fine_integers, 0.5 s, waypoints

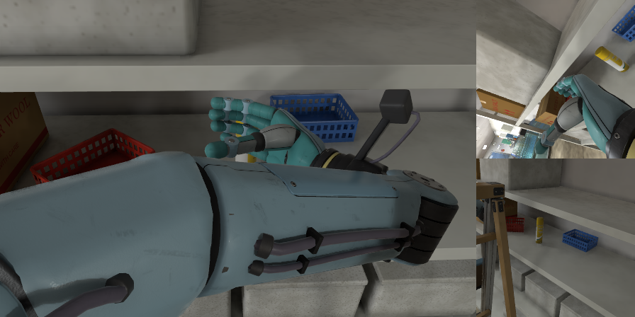R 298 -412 392, 98 -13 13, -12 -99 -11, 96, tips 17 -31 114, 21 91 126, 4 91 125, -12 91 122, -28 93 108. Camera 293 -22 617, -5 -81 -59, -100 5 1
29792,-41228,39171,20422,-2523,23497,9600,1699,-3126,11393,2128,9063,12569,401,9115,12520,-1242,9139,12156,-2758,9283,10792

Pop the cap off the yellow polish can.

27646,-55908,28337,20973,-10429,18796,9600,1690,-3159,11374,2135,9116,12569,398,9101,12518,-1246,9134,12154,-2806,9351,10801
